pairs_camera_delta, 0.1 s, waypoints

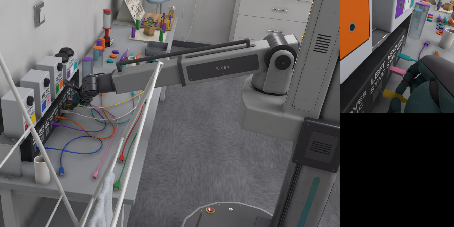R -425 -27 1708, -56 70 43, 8 -48 87, 0, tips 19 36 104, 19 56 104, 7 33 71, -8 29 64, -17 31 57. Base. Camera 874, 10 -87 -48

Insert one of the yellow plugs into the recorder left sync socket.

position x=-2 y=+1 z=+1 rotation rx=+0.0 ry=-0.6 rz=+1.2 grip=+1 thumb thumb_x=+1 thumb_y=+7 thumb_z=-4 index index_x=+2 index_y=-10 index_z=-7 middle middle_x=+0 middle_y=+0 middle_z=+1 ring ring_x=+0 ring_y=+0 ring_z=-1 little little_x=+1 little_y=+0 little_z=+1
